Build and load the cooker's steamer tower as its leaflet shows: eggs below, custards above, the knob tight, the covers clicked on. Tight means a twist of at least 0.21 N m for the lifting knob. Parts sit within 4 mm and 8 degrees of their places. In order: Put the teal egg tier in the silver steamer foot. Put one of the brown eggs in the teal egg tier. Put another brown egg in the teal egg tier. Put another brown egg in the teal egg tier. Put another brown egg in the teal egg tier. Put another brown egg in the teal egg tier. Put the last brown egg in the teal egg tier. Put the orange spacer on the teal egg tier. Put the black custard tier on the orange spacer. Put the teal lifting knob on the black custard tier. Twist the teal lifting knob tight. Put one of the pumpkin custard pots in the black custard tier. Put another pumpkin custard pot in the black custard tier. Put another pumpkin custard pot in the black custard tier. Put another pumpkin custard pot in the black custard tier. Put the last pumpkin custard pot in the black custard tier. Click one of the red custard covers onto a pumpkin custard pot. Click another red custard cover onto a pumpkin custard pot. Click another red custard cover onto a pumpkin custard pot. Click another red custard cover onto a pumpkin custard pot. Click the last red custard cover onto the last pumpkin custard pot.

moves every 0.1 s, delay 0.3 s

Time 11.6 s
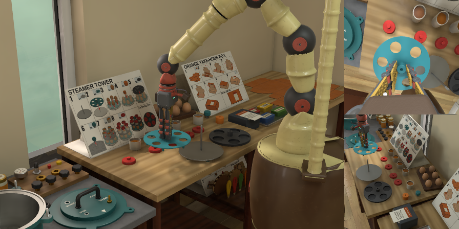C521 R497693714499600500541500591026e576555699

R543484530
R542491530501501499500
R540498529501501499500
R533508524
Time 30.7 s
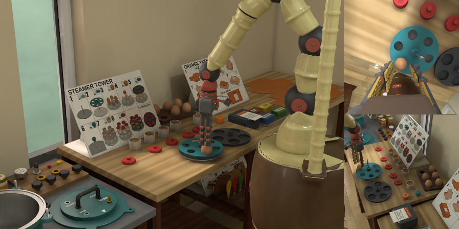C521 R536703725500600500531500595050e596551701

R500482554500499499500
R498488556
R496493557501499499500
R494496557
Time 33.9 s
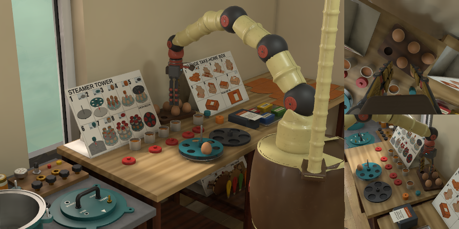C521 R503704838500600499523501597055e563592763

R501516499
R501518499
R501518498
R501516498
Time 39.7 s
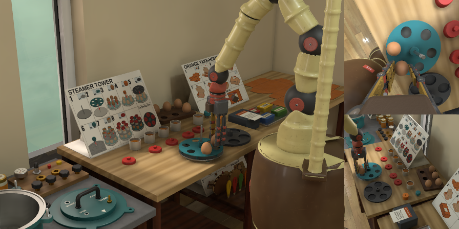C521 R546711735501600499455501590042e594553707

hold
R501498501
hold
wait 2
R502499500
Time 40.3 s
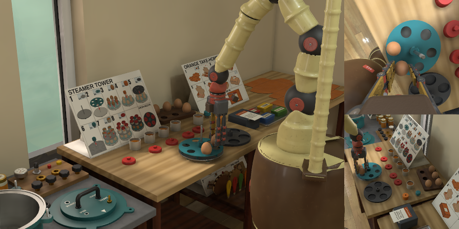C521 R546711735501600499455501590042e594553707

R502501500
R502503500
R501503501
R501503501
R501503500
R501502499
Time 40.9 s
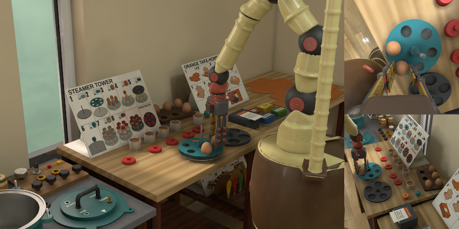C521 R546712736501600499456501590042e593554707

R501502500
R501502500
R501501500
R501500500500500500510
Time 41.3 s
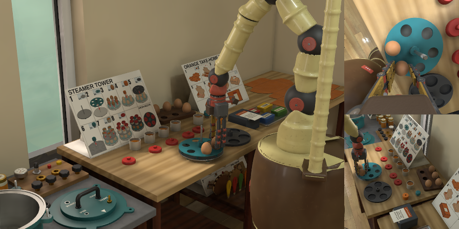C521 R546714736501600499455501590042e591555708

R501500500500500500508
hold
hold
hold
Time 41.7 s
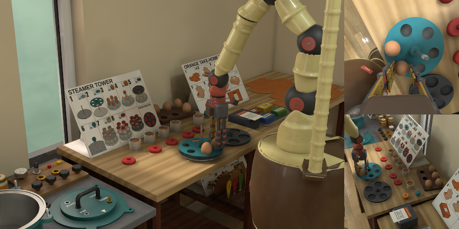C521 R546715736501600499455501590042e591555709

hold
hold
hold
R501491500
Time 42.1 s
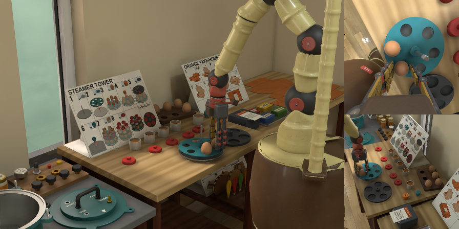C521 R546715736501600499456501590050e590555709

R500482501500499500505
R499470505
R496463512500499500500
R490463525500498500500
R485468537500497500500
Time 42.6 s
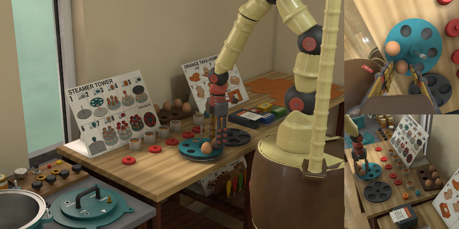C521 R546710736501600499455501589050e595552706

R481476545500497500500
R479483549500497500500
R479488551500497499500
R479491551501497500500
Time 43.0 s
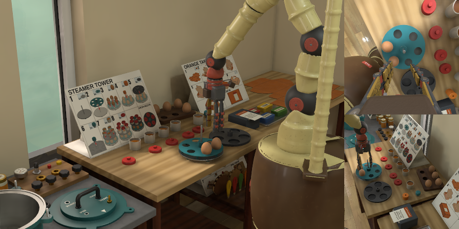C521 R542697745500600499452500588055e599550706

R480494551501497500500
R480495551501497500500
R479497550501497500500
R479499550501497501500
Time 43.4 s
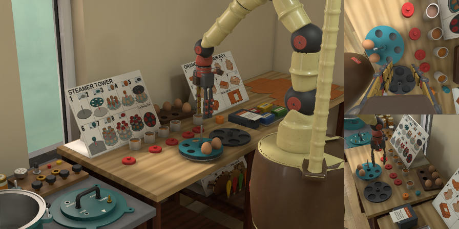C521 R531692770500600498448502585055e588554719

R479500550501497501500
R479501550502497501500
R478502549502497500500
R479502549501497500500
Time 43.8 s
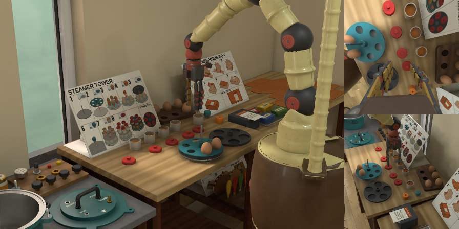C521 R522691789501600498444502583055e581560730

R478503549501497501500
R479505550501497501500
R479506549501497501500
R479507548502497501500
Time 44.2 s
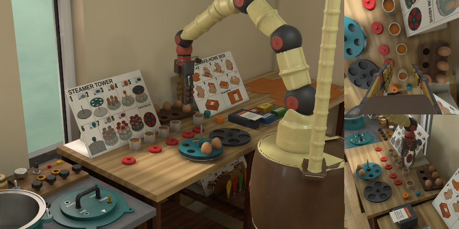C521 R512692811501600498440502580055e572570744

R479508548502498501500
R480510546501498501500
R483511539501497501500
R487512530
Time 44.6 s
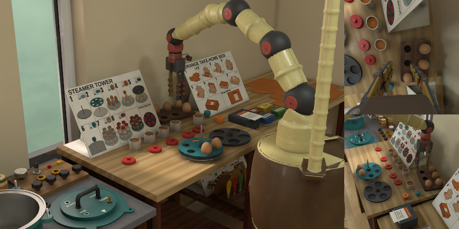C521 R501696835501600498436502577055e562591762

R492511518502499501500
R496510508
R499505502
hold
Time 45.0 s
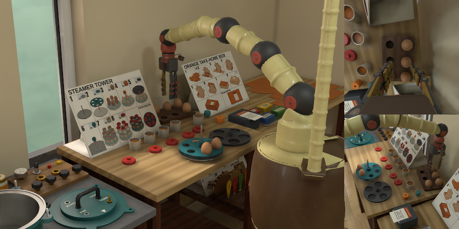C521 R494702852501600498434502575055e557609772

hold
hold
hold
hold
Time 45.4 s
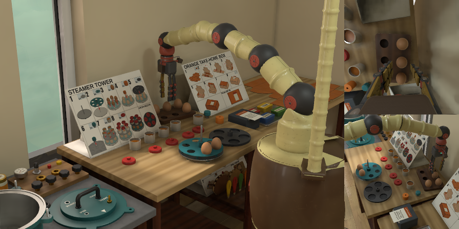C521 R493704853500600499434501575055e556610772

R501498497
R501498496
hold
hold
hold
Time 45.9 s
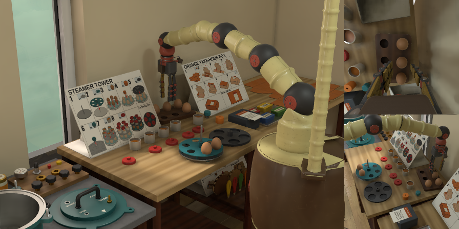C521 R493704853500600499434501575055e556610772

R501504499500499500500
R501510499
R501516499
R500518499
R501518498
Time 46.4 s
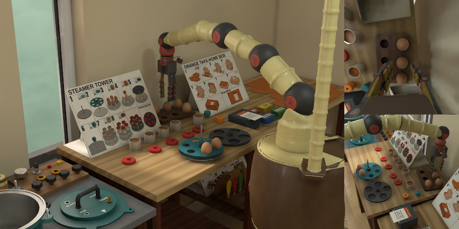C521 R493705853500600499433501575055e556610772

R501516498
R501510499
R501506498
hold
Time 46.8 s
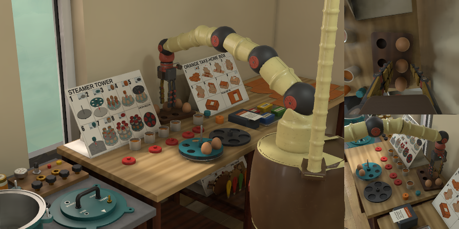C521 R492715853500600499433501574055e555615774

hold
R501497499
R501498499500500500483
hold
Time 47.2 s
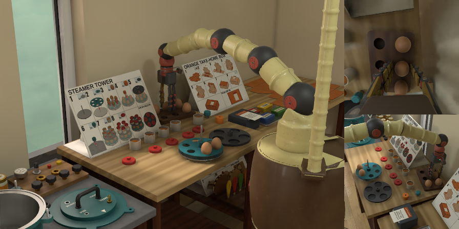C521 R493718853500600499433501574055e555616774

hold
hold
hold
hold
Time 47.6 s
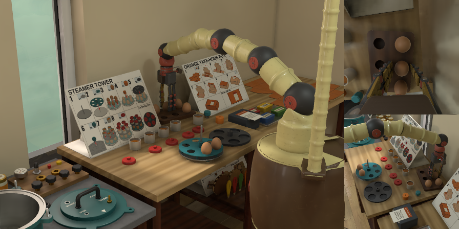C521 R492718853500600499433501574055e555617774

hold
hold
R501498498500500500494
hold
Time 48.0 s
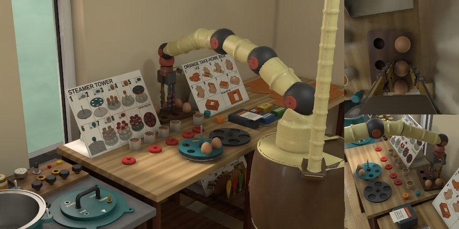C521 R492718853500600499433501574042e555617774

hold
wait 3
R501495498
R501493498
R501490499
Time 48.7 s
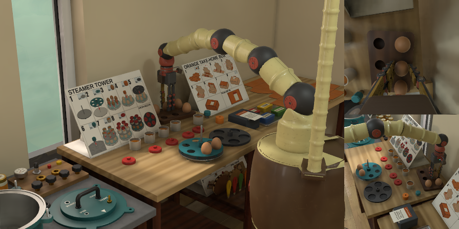C521 R492718853500600499433501574042e555617774

R502488498
R502485496
R502484493
R503486486500501500500
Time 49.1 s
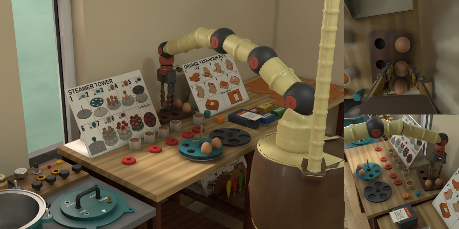C521 R492715853500600499433501574042e555615774

R505489478500502500500
R507490469500505500500
R508490462500507500500
R510491454500509500500
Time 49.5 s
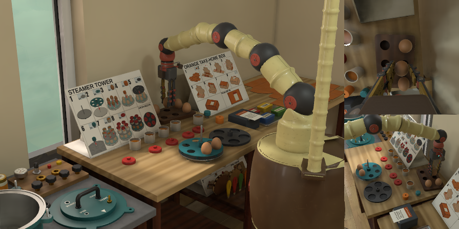C521 R494710848500600499434501575042e557606770

R511493448499511499500
R511493445499512499500
R511495444499512499500
R512495444499511500500
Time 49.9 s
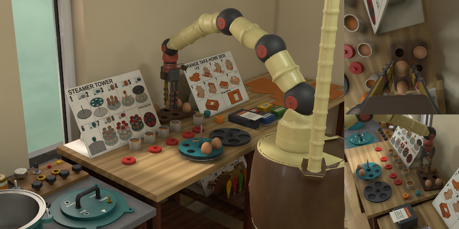C521 R498707829500600500445500584042e560589758

R512496444499511500500
R511496444499511500500
R511497444499512499500
R511498444499512499500
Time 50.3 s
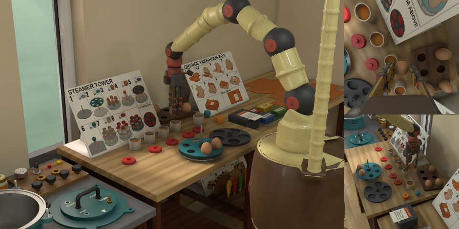C521 R502706808500600500459500591042e564579748

R512498444499511500500
R512498444499511500500
R512498444499512500500
R511500444499512500500
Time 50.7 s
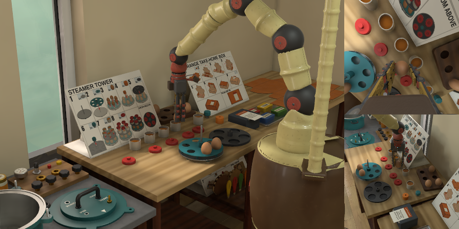C521 R508706781500600500477500597042e570567731

R511500445499512500500
R511501445499511500500
R511501446499511500500
R510502451498510500500
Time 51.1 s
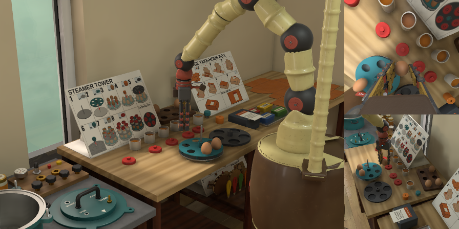C521 R513706757500600501495499600042e575561718

R509502457498509500500
R507503465499507500500
R506505472499504500500
R504506483
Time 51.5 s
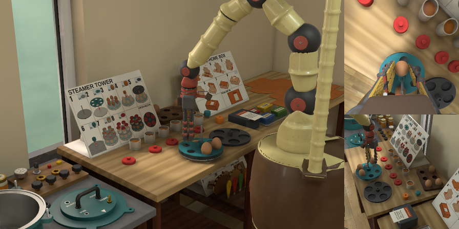C521 R517707738500600500509500600042e579558711

R502507491
R501504497
hold
hold
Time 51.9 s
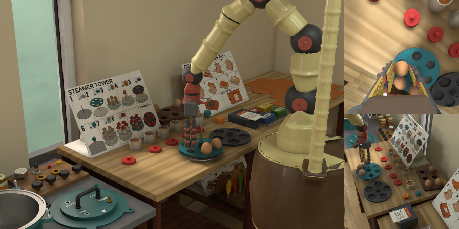C521 R520711727500600500514500599042e579558706

hold
hold
hold
R501499501
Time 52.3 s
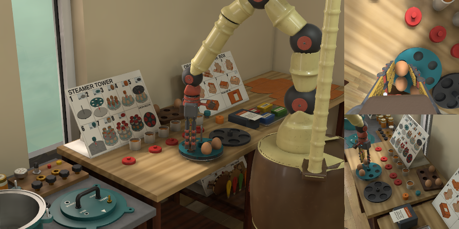C521 R520711727500600500514500599042e579558706

R501499502
hold
hold
hold
R501499500
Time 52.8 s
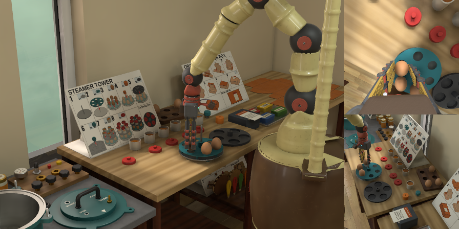C521 R520711728500600500514500599042e579558706

R501502500
R501504500
R501504501
R501504501
R501504500
R501503500
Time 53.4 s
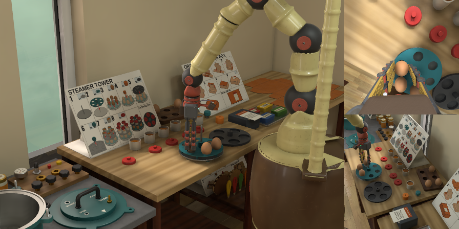C521 R520713728500600500514500599042e578559707

R501501500
R501500500500501500510
R501500500500500500508
R501500500500500500500
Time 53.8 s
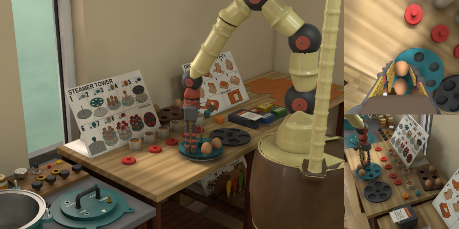C521 R520715728500600500514500599042e576560707

hold
hold
hold
R501498501
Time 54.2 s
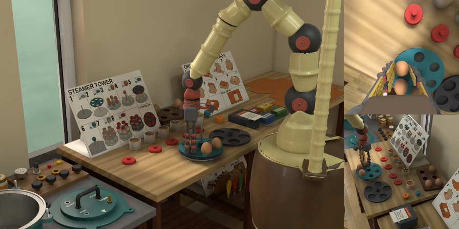C521 R520715728500600500515500599046e576560707

hold
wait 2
R501491500
R501483501
R501472506
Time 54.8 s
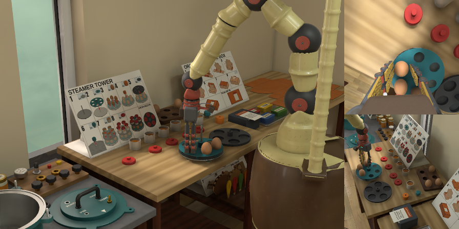C521 R520715728500600500515500599050e576560707

R502466513500500500505
R501465526500503500500
R501471539500507499500
R500480548500510499500
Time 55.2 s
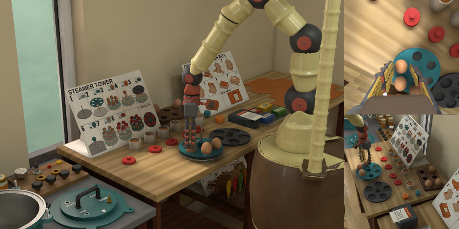C521 R520709729500600500515500599050e581557706

R501488552500511499500
R501492554500512500500
R501494554501512500500
R500496555501511500500
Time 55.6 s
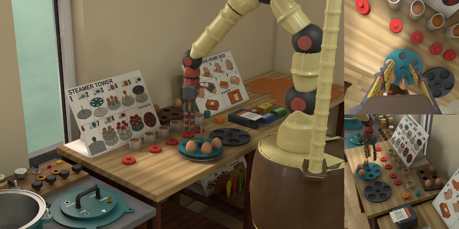C521 R519697743500600499523501597054e585554709

R499497554501511500500
R498498554501512500500
R496498553502512499500
R493498553502511500500
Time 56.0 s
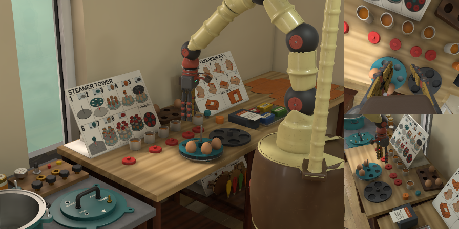C521 R518694767500600498539502592055e582557719

R491499552501511500500
R487499551501512500500
R483499549501511500500
R477499546501508500500
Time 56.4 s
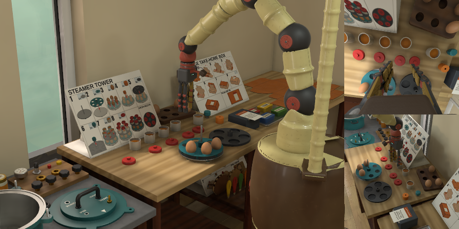C521 R516694790500600499554501584055e577563732

R473499544502506500500
R469498541
R466498539
R464499537
